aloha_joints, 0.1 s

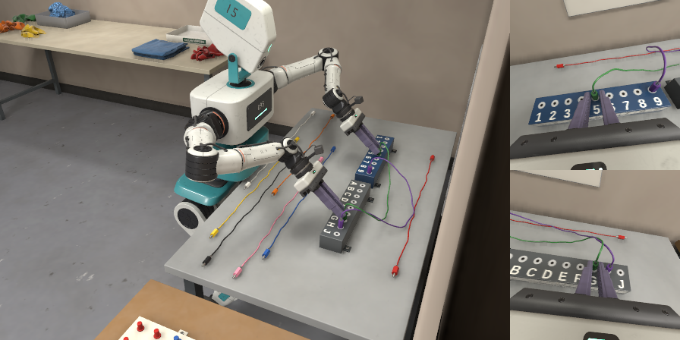R joints 112 58 -116 130 45 -67 84, 536 -236 78, 75 -2 -67, 0 -100 3, 13. L joints 107 56 -111 129 46 -69 85, 534 215 73, 73 1 -69, 0 -100 -1, 23. Torso joints 252. Base. Camera 817 -1352 923, -39 76 -52, 89 45 -2
[1.873, 0.971, -1.933, 2.252, 0.804, -1.209, 1.485, 0.18, 1.954, 1.021, -2.025, 2.270, 0.778, -1.167, 1.473, 0.10, 0.252, 0.000, 0.000, 0.000]

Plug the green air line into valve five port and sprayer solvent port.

[1.872, 0.969, -1.933, 2.250, 0.805, -1.208, 1.484, 0.18, 1.936, 1.019, -2.030, 2.267, 0.756, -1.161, 1.484, 0.00, 0.252, 0.000, 0.000, 0.000]
